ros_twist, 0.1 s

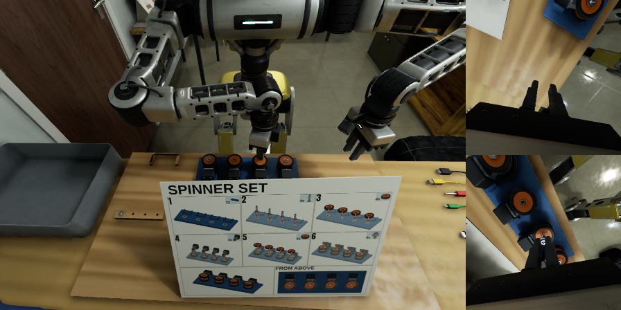R 303 19 98, 0 0 -100, -96 27 0, 9. L 312 269 121, -1 -1 -100, -97 -24 1, 22. Base. Camera 701 -24 593, -62 -6 -78, -5 100 -4

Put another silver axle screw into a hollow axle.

right_twist: {linear: {x: -0.001, y: -0.008, z: -0.021}, angular: {x: -0.06, y: -0.06, z: 0.09}}
right_gripper: {position: 0.000}
left_twist: {linear: {x: 0.000, y: 0.000, z: 0.000}, angular: {x: 0.00, y: 0.00, z: 0.00}}
left_gripper: {position: 0.022}
cmd_vel: {linear: {x: 0.000, y: 0.000}, angular: {z: 0.00}}
